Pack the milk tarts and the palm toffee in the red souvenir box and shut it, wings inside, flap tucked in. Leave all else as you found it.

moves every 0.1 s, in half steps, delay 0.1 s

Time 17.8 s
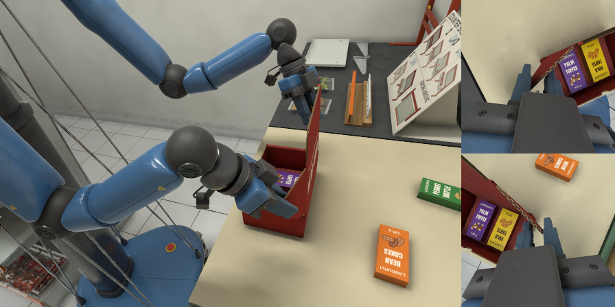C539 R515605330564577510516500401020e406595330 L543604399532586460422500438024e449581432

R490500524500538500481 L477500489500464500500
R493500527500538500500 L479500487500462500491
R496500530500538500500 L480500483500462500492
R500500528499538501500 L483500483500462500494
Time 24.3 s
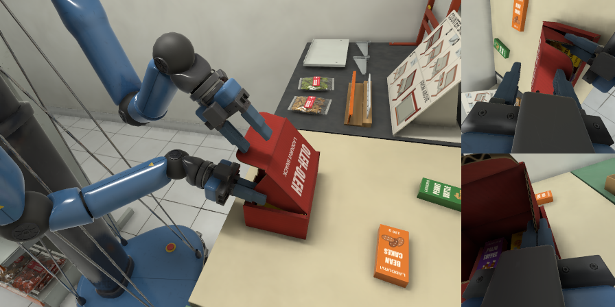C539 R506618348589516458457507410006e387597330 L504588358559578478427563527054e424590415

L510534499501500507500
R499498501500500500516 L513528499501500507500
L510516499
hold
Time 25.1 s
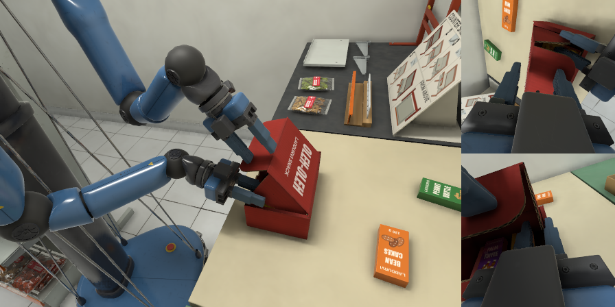C539 R506618348590517459457507410022e387597330 L506594358555581480424559528054e424590415

R456496512503484511500
R448498510504478516490 L501502501500498500500
R459502487503476523500
R478504463500476525484
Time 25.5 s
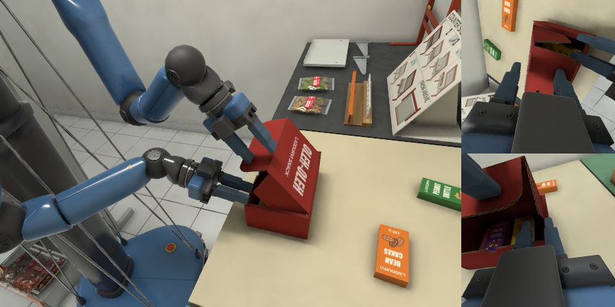C539 R496617350592527472469505405021e377596324 L506594358555581480424559528054e424590415

R489504455500476525500
R495506455500474525495
R510508462498472521500
R527512470496472516500
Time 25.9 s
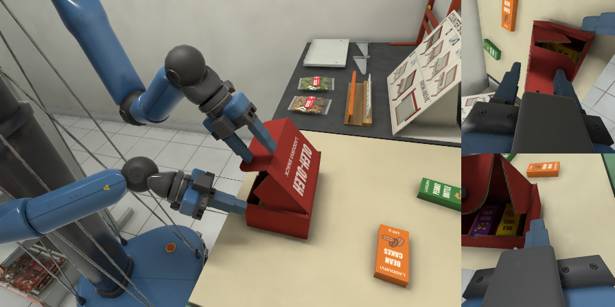C539 R494619340589545489487501401000e366594323 L506594358555581480424559528054e424590415

R545516475496468513500
R557520478497466511500
R561520479496464510500
R561520479496464510500
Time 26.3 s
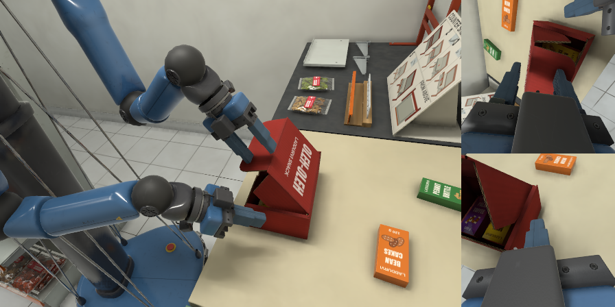C539 R504622335585552509511498401000e373595331 L506594358555581480424559528054e424590415

R561520479497464508500
R560520481497464508500
R558520479494464508500
R560520478494464508500
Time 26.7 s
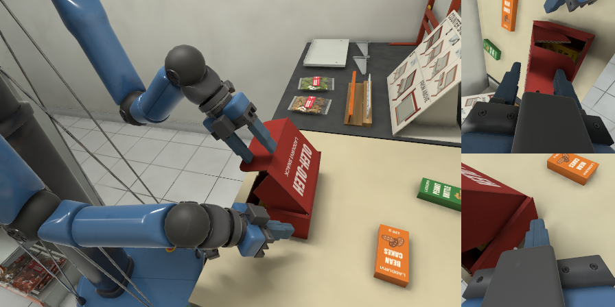C539 R518627330576558529538497408000e392597330 L506594358555581480424558528054e424590415

R560520478496464510500
R558520479496466510500
R555520502496470510500
R552520530496472510500
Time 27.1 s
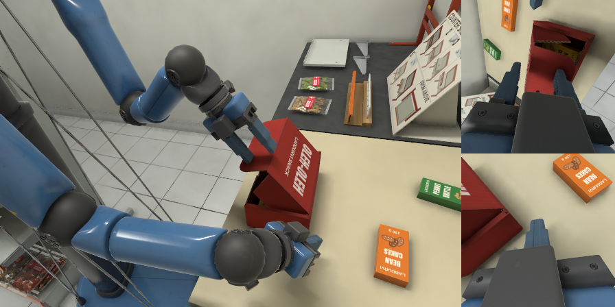C539 R531631326562564546561498421000e415592323 L506594358555581480424558528054e424590415

R534516548497480508500
R511512554499488507500
R490506544499494504500
R479502527
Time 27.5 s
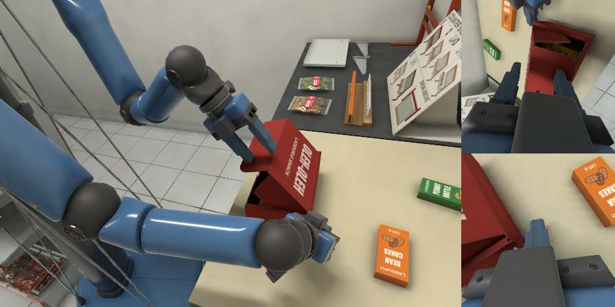C539 R536634336551568553572500430000e429586322 L506594358555581480424558528054e424590415

R483500511
R493500504
hold
hold
L507514499500500503500
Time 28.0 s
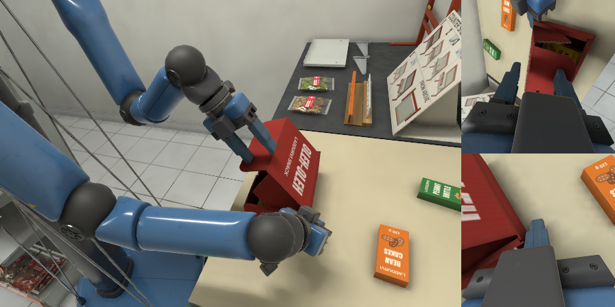C539 R534634338551568553572500430000e426588323 L506594358555581480424558528054e424590415

L513528496501500507500
L514538494501500510500
L513542496503500511500
L513544496506500514500
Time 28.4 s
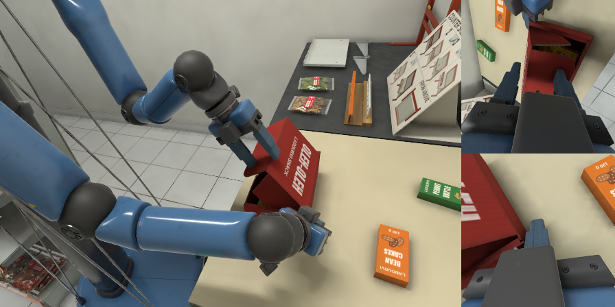C539 R534634338551568553572500430000e426588323 L507599357550584481421554529054e426589414

L513546496507500516500
L510544496504500516500
L507542499504500516500
L500542503507500516500
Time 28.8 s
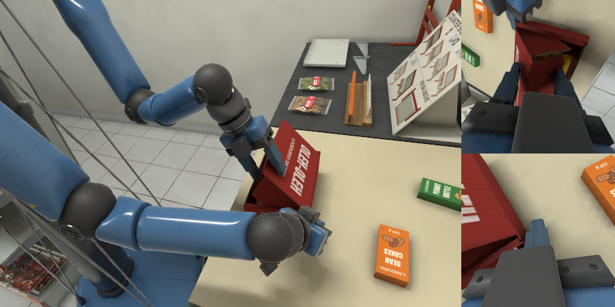C539 R534634338551568553572500430000e426588323 L510608356540590485415543532055e430587412

L493542504507500516500
L490536504506500517500
L493526504506500517500
L494516503507498516500
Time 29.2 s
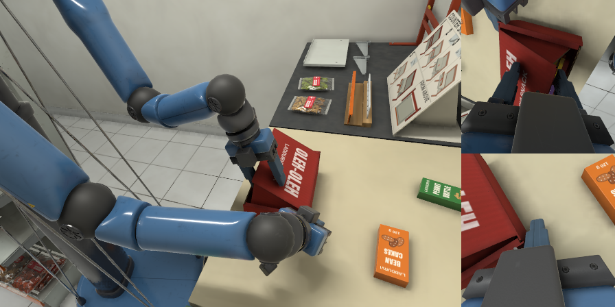C539 R533634338551568553572500430000e426588323 L509616357530595489411532533056e432586411

L494512503506498514508
L493510504504500513500
L491510506503500511526
L484512507504500510500
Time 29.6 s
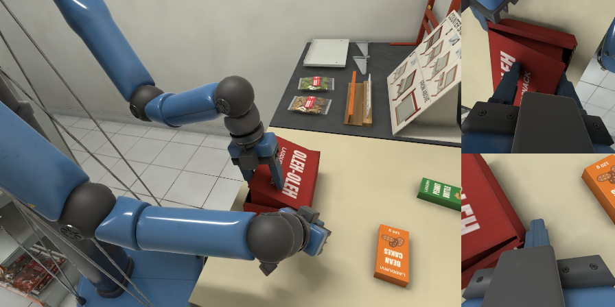C539 R533635338551568553572500430000e426588323 L507618357521597492409523534057e435584409

L480512508504500510519
L484514507503500509500
L489516506501500507500
L493518504
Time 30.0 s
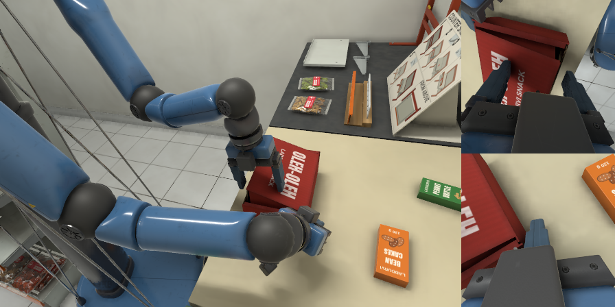C539 R533635338551568553572500430000e426588323 L504620358516599494408517535085e435584409

L494520503501498504500
L494522503
L497520503
L499516501
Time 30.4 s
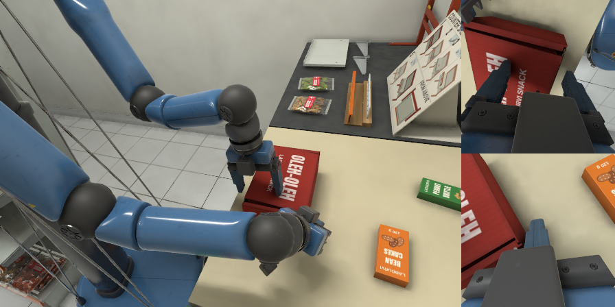C539 R534635338551568553572500430000e426588323 L503623358514599495407515534085e434584410

L499512501
L499508501
R500500500
hold
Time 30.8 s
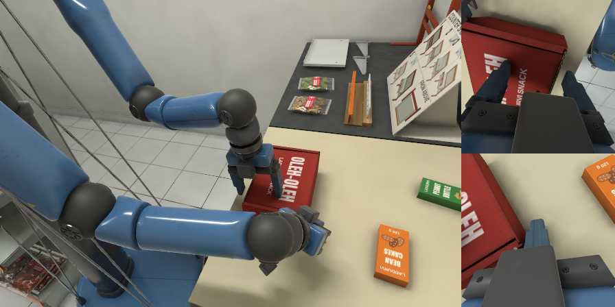C539 R533634338551568553572500430000e426588323 L503625358514599495407515534084e434585410

hold
R499492487 L497490503
R496482473500502500510 L497470506501500501500
R483470460499506501508 L497442514497500494500
R468458453499512501519 L494426525494500486500
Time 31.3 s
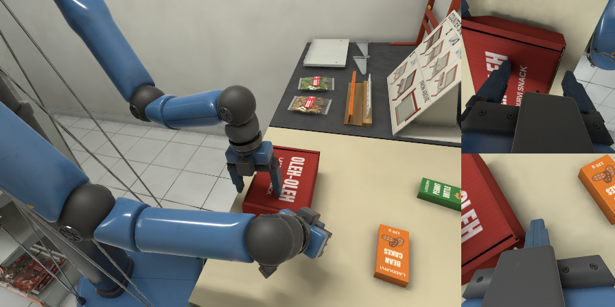C539 R533633335551568552571500430000e425588323 L503622359514599495407515534084e434585410

R451452459497522503500 L487436544492500477500
R437452467497530506532 L483452559489500469500
R429452471497532506500 L481460569487500465500
R431454473497532506536 L483464568487500465500
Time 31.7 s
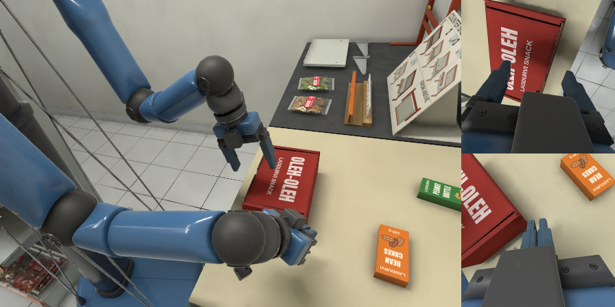C539 R523623326557570543560500420006e414593324 L501609368530595489411532533084e426590417

R438460474497530506500 L485466562489500469500
R446466477497528506514 L486470554489500472500
R459474481497520503500 L490478541492500477500
R473482487499514501500 L493484527496500484500
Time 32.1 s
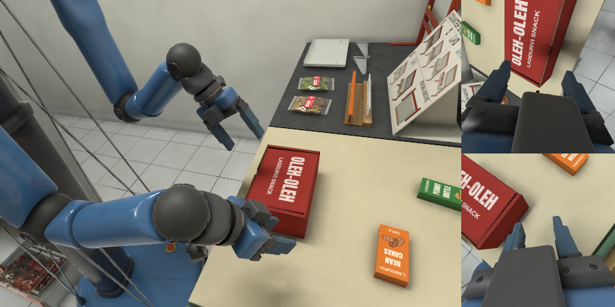C539 R509614320562574527540500408047e400596327 L497601382552583480422555529084e411595430

R487492493 L497492514
hold
hold
R500500500
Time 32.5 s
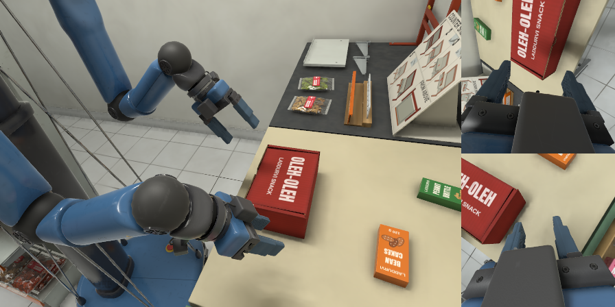C539 R505611319563574523534500406047e397596328 L496599385557579479426561528084e406596434

L500500500499500499500
hold
hold
L499498499
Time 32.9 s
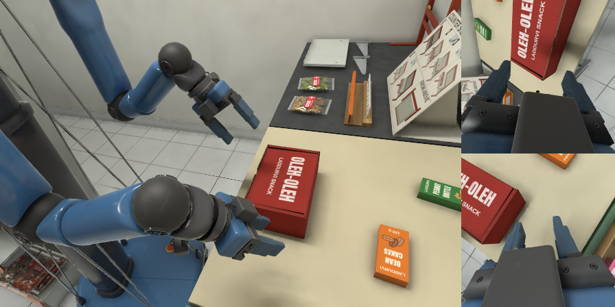C539 R505611319563574523534500406047e397596328 L496599385558579478426562527084e406596434

hold
hold
hold
hold
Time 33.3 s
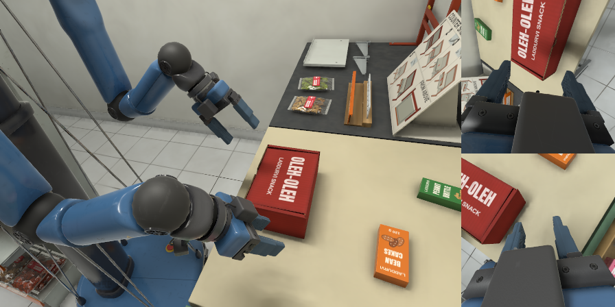C539 R505611319563574523534500406047e397596328 L496599385558579478426562527084e406596434

hold
hold
hold
hold
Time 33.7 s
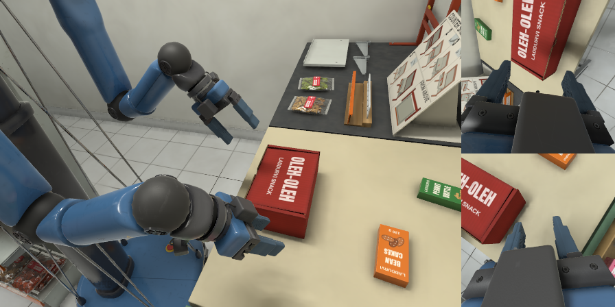C539 R505611319563574523534500406047e397596328 L496599385558579478426562527084e406596434

hold
hold
hold
hold
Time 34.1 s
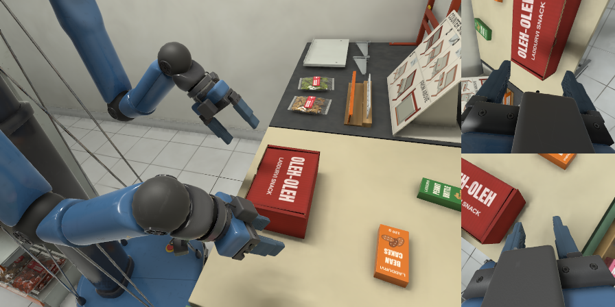C539 R505611319563574523534500406047e397596328 L496599385558579478426562527084e406596434

done
